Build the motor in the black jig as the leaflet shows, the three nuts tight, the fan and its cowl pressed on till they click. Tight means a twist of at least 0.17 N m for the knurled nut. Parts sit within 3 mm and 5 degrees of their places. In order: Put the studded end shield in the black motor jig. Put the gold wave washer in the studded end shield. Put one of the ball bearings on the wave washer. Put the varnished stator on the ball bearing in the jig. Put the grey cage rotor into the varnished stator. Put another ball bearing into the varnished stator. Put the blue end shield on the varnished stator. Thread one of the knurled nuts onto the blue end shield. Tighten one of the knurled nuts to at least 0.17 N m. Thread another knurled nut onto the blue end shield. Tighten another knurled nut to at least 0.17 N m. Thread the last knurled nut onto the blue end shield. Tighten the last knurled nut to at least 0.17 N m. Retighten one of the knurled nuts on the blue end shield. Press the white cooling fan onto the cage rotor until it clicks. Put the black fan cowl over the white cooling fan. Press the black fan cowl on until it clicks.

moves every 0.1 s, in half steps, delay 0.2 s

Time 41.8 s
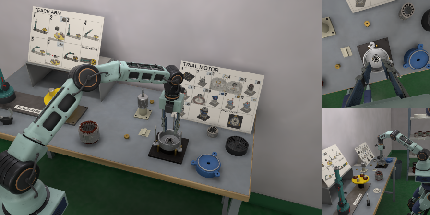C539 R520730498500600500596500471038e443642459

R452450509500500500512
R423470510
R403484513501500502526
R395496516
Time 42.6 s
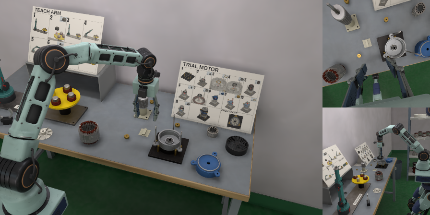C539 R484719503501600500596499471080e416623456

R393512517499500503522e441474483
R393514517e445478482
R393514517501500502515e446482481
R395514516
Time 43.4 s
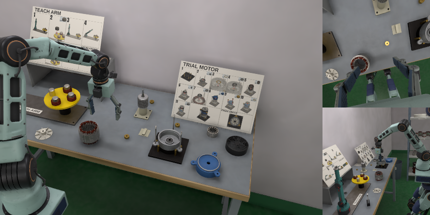C539 R438725509500600500596500471113e392614447

R424548512
R453550506e477516519
R480546503
R496530501
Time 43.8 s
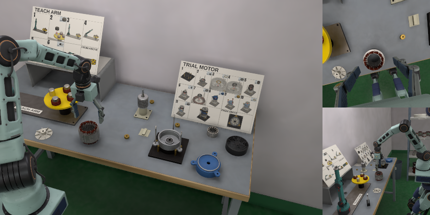C539 R424736511500600500596500471113e385616449

R500514500
R500504500
hold
hold
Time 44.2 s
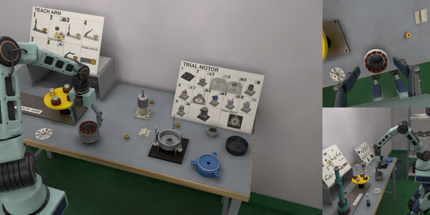C539 R424739511500600500596500471113e385617451

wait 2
R500514500
R501530502
R503540501
R502544499
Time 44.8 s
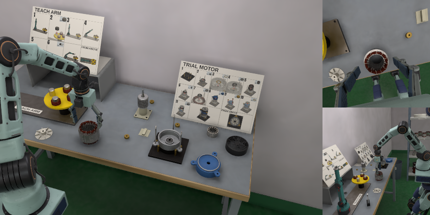C539 R424742511500600500596500471113e385619453

R499540498
R500536500
R500528500
R500518500
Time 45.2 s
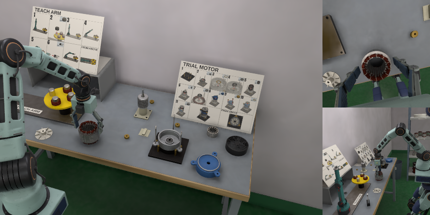C539 R424750511500600500596500471113e386622457

R500508500
R500504500
R500502500
hold
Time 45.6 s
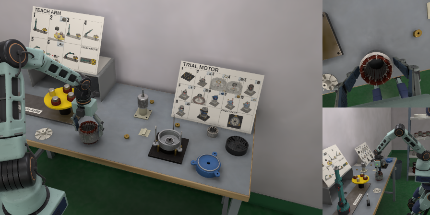C539 R424753511500600500596500471113e386624459

R500500500500500500472
hold
hold
hold
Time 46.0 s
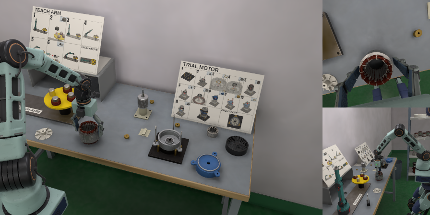C539 R424753511500600500596500471103e386624459

hold
hold
hold
hold
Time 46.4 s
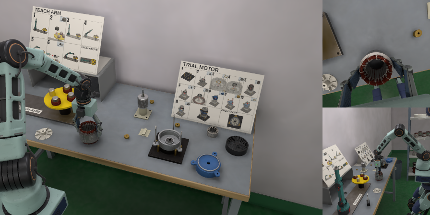C539 R424753511500600500596500471096e386624459

R500484500
R502466499
R516438498
R533418497e503470467
R557406492
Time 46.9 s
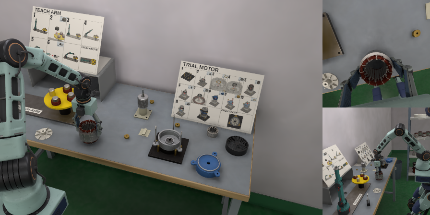C539 R425748511500600499596500471095e386621456

R574414488
R593426486
R598438484
R598444484
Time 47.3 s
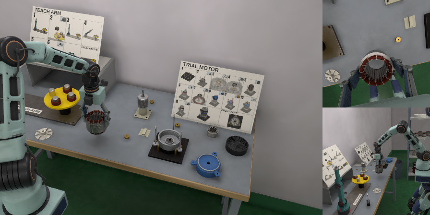C539 R443731508499600500596501471095e392617451

R598446484
R600448483
R598448484e543514512
R598450482e543516514
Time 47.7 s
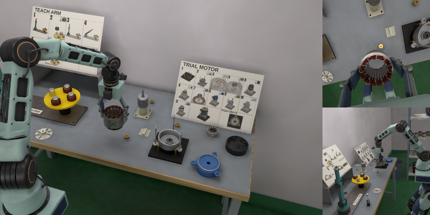C539 R462723506499600500596501471095e403617452

R598448484e550516510
R600448483e558518507
R598448484501500497500e561522506
R600450483
